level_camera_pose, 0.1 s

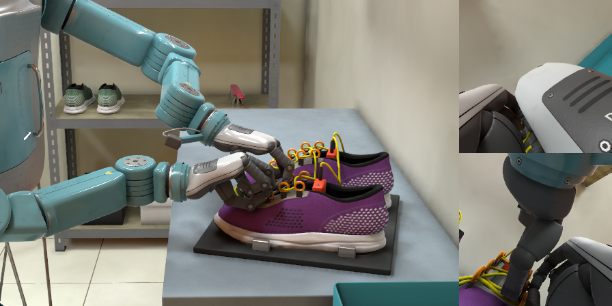R 70 461 1178, 80 59 3, 59 -79 -19, 0, tips 18 38 106, 20 51 108, 7 44 63. L 75 462 1203, 36 91 -22, -89 41 22, 6, tips 18 -31 106, 18 -62 108, 6 -43 74. Base. Camera 555, 0 31 95, 100 -1 0
R517615544580559503559421481000t500500500i500500500m500500500 L519616551536591478411541522006t500500500i500500500m500500500 B500500500

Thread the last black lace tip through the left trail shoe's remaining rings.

R517615543580560502560422482000t502510494i501490493 L519615551536590476411541521007i500499500m500499499
